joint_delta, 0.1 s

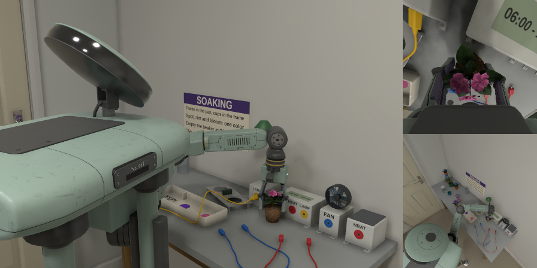R joints -20 108 85 88 73 95 107, 713 -243 60, 0 0 -100, 4 -100 0, 62. Torso joints 611. Base. Camera -497 -547 603, 88 42 -23, 44 -90 0

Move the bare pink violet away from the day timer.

R500501499499499501500495 B500500500
